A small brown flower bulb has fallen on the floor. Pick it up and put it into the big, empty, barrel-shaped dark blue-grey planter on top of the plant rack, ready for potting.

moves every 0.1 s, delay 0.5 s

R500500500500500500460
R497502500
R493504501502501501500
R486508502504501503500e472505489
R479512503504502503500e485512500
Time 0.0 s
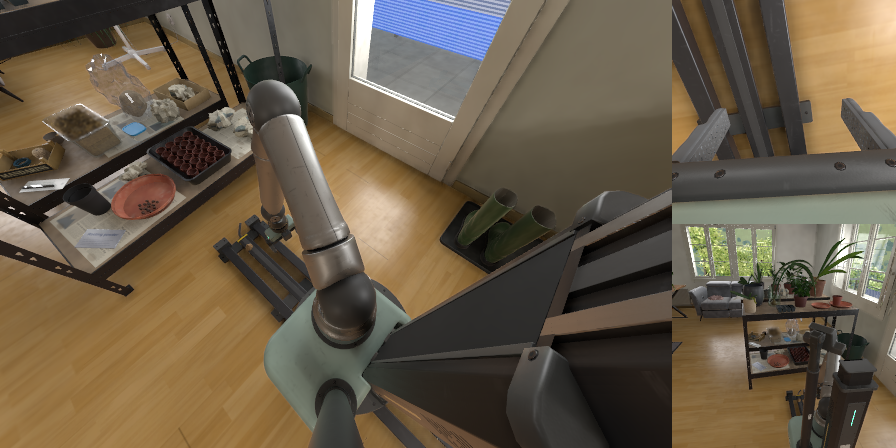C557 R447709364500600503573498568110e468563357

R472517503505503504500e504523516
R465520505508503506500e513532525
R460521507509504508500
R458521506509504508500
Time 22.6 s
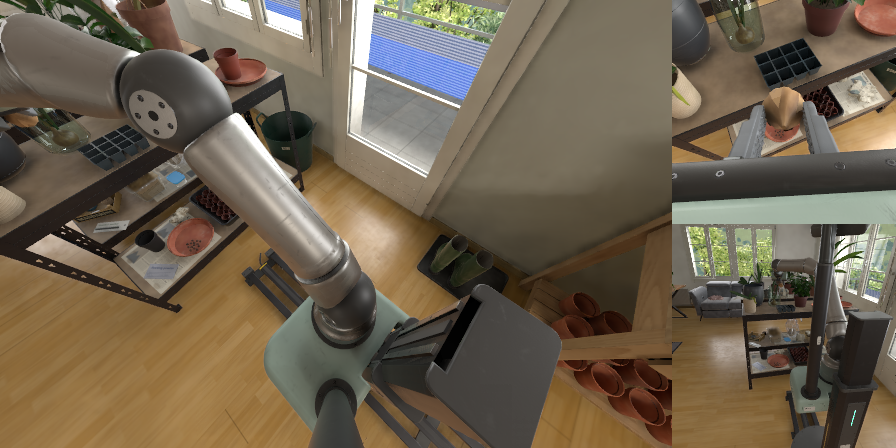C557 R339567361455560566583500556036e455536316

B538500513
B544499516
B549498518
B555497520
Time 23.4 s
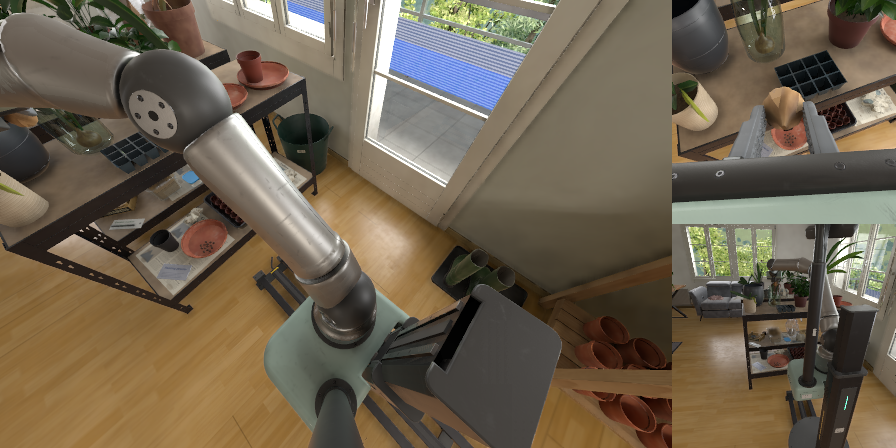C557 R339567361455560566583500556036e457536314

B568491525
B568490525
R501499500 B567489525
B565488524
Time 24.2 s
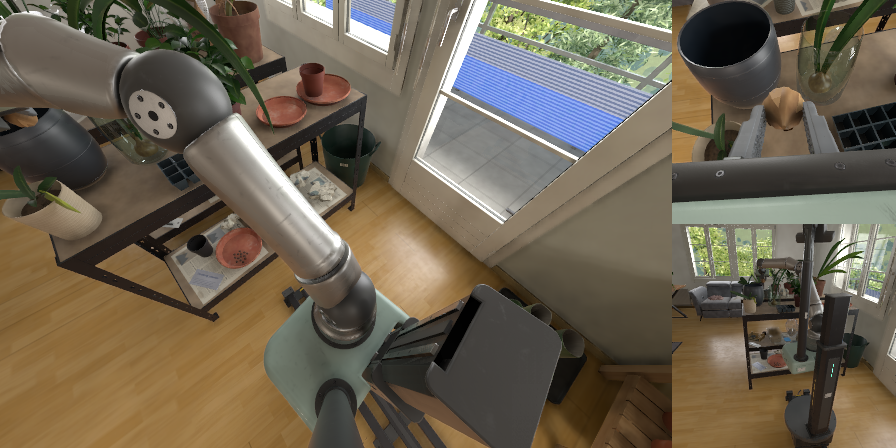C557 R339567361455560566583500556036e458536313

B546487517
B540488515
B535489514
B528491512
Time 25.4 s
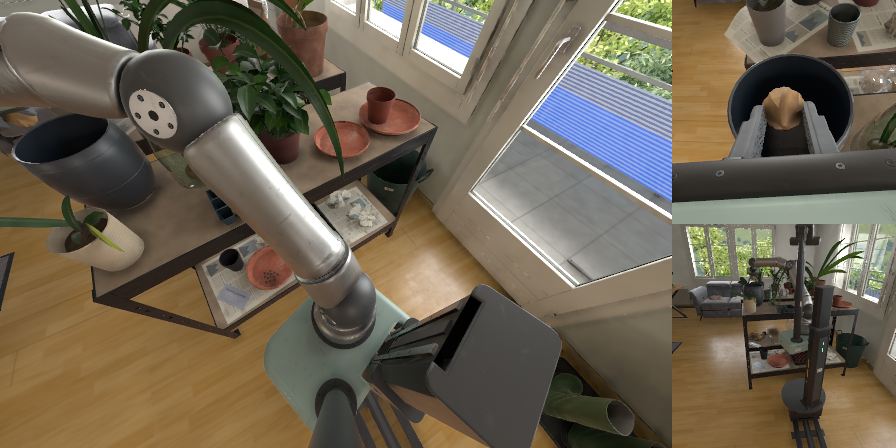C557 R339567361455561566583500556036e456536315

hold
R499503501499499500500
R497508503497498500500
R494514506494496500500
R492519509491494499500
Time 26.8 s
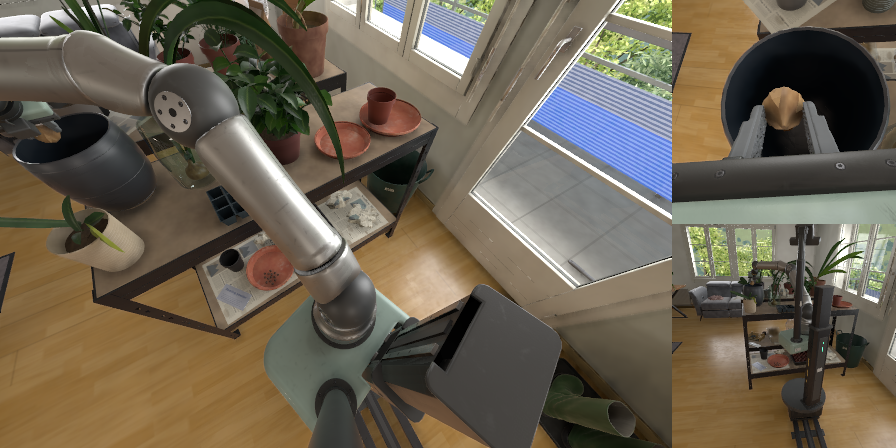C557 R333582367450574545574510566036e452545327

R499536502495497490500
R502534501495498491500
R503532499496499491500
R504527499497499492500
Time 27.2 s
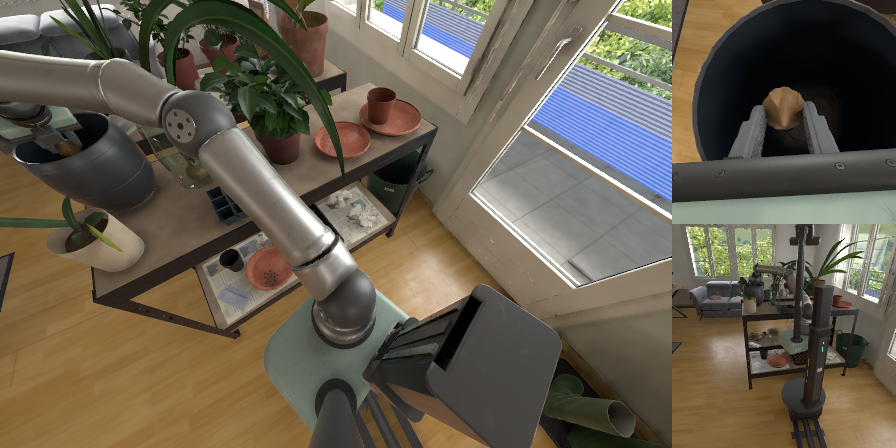C557 R330596372454584528568514572036e444557335

R504525497497499493500
R506521498497500493500
R506519497497500494500
R506517496497500495500
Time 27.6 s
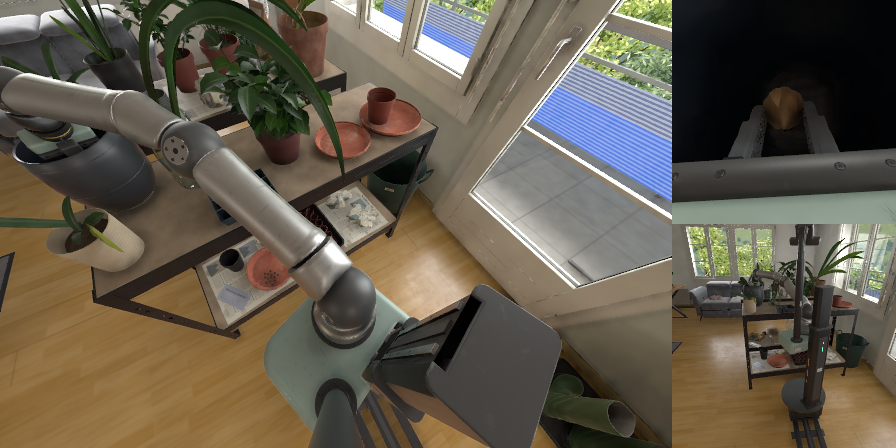C557 R329611373465592518567511573036e435569336

R507515498497500495500
R506515497498500495500
R506514497498500496500
R506512497498500496500
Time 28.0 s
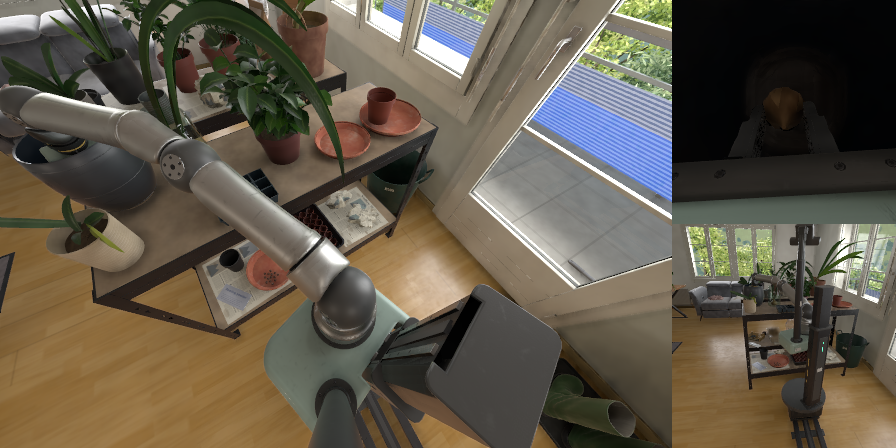C557 R331622372476596513567507574036e429577334

R505511498498500496500
R503506498
hold
R500500500
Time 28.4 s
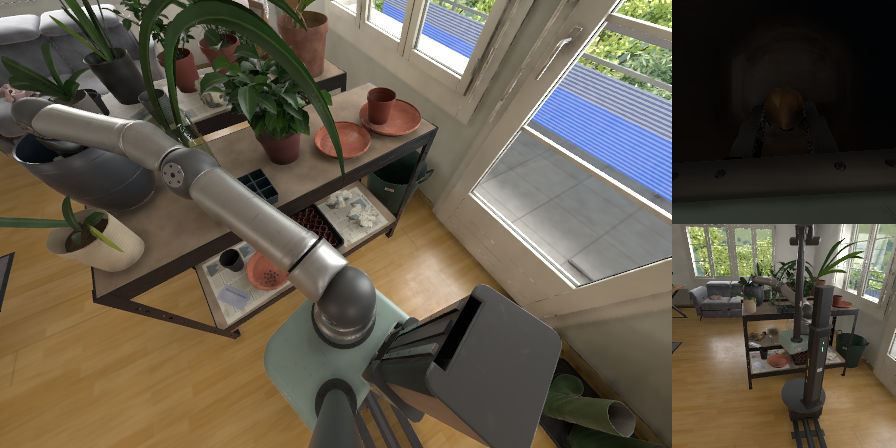C557 R334630371484598509568505573036e428581334

hold
R500500500500500500536
hold
hold
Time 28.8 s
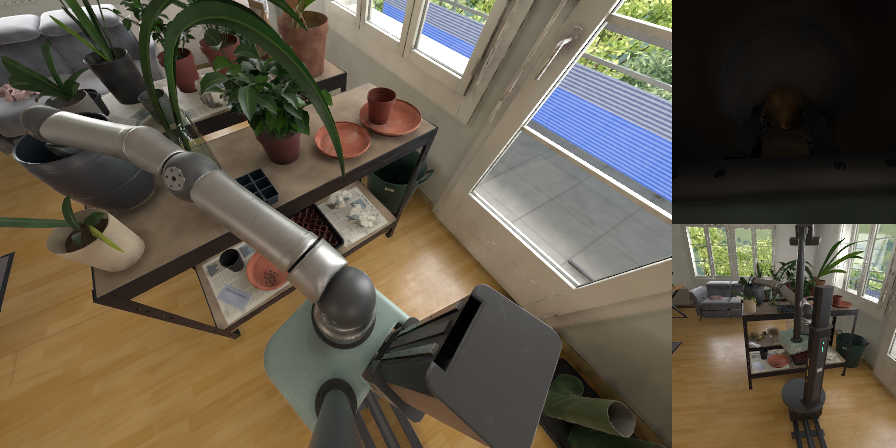C557 R336634370489599506568503573036e427583335

hold
R499499500
R498495501501500502500
R496490502502500504500
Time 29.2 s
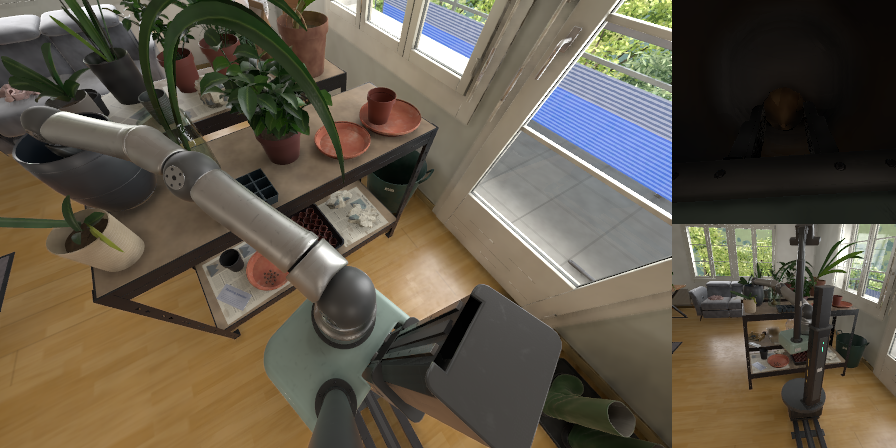C557 R336634370489599506568503573047e427583335

R493482504503500505500
R490478505503500506500
R490474505504500508500
R491472505504500509500e510485504
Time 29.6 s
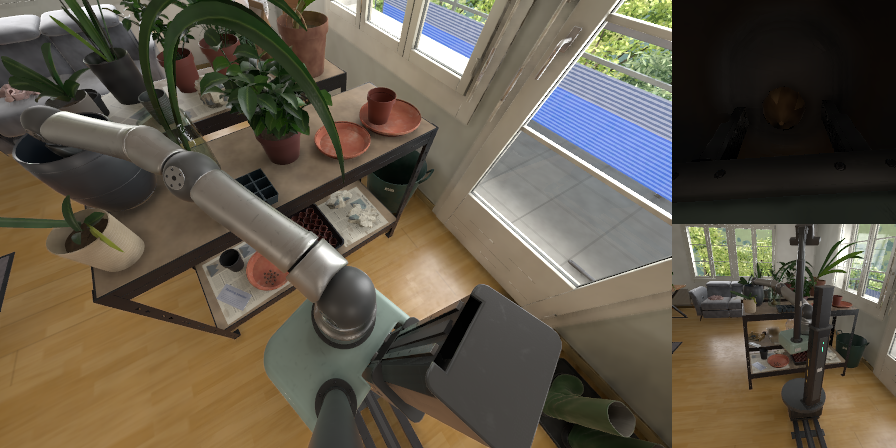C557 R336634370489599506568503573072e427584334

R492469503504501509500e512483505
R493467503505501510500e515478504
R496463501506501511500
R499461500505502511500
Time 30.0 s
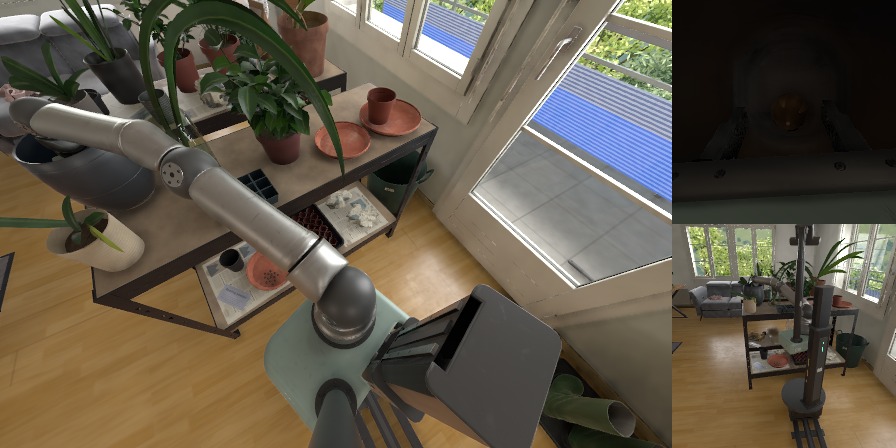C557 R333627371481598510568505573072e428580334

R502458497506503510500
R505459493507504509500
R509459490508505508500
R513460489509507506500
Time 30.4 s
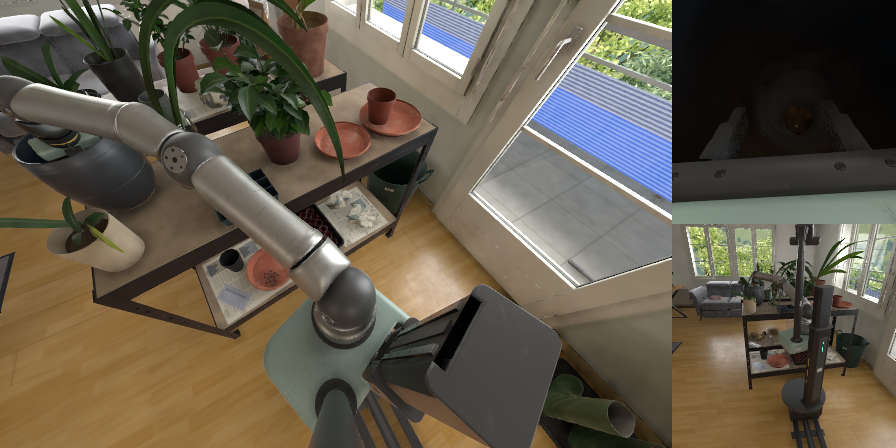C557 R329613373468593517567510573072e433572335

R515462487511508504500
R516464485512508502500
R515468487510507500500
R513473490508506500500e507486484
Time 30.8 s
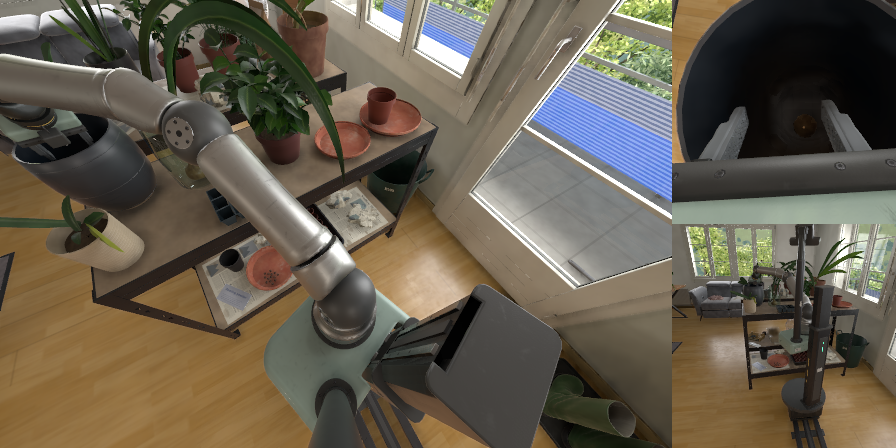C557 R330595371455585528569513572072e444557335

R509482493506505500500e505491490
R506488495504503499500
R503495498502502499500
hold
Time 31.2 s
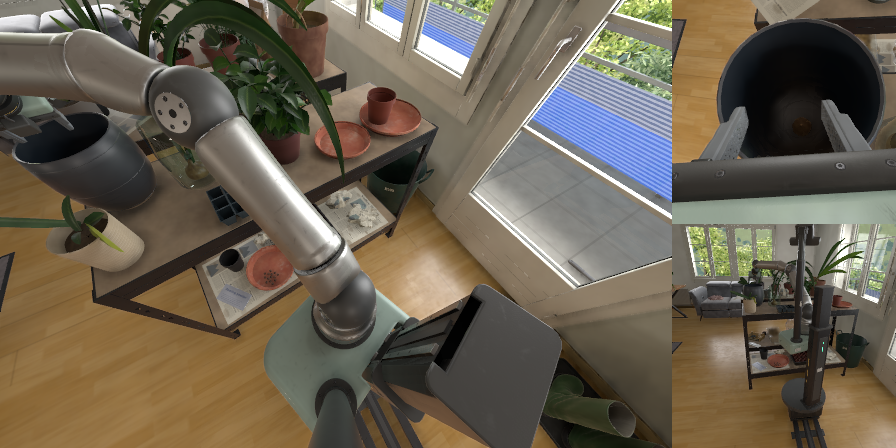C557 R336578366453576546576507565072e453543325

hold
hold
hold
hold
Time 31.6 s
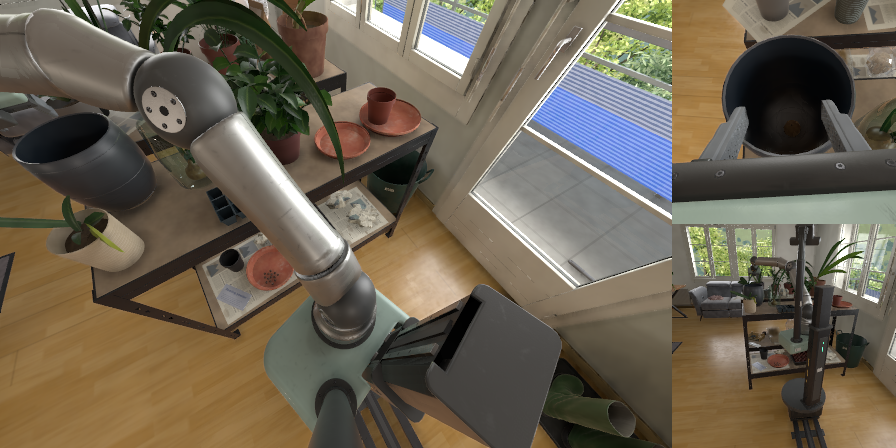C557 R341569362458571556580501560072e455538320

hold
hold
hold
hold
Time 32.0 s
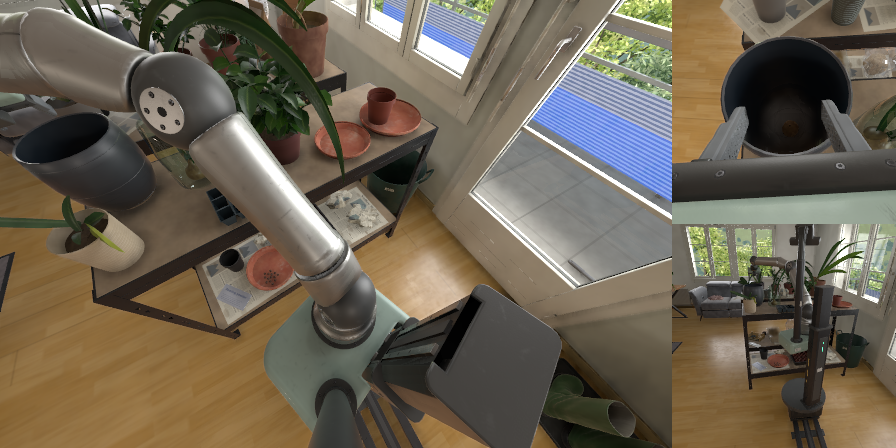C557 R341569362458571557581500559072e455538319

hold
hold
hold
hold
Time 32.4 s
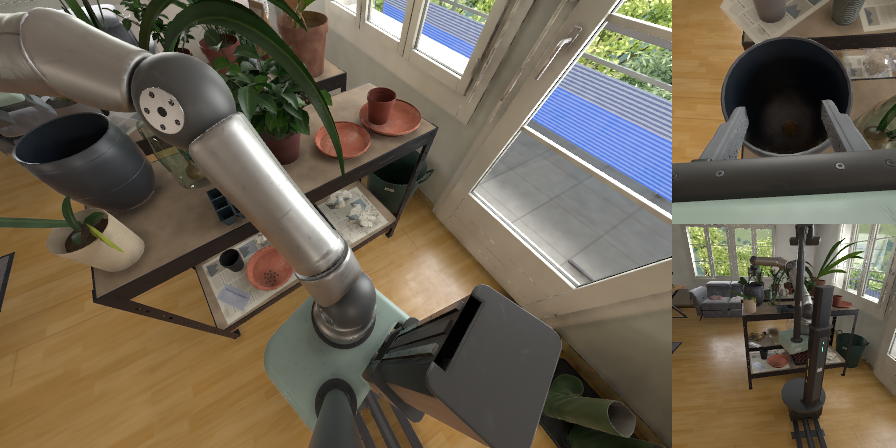C557 R341569362458571557581500559072e455538319

done
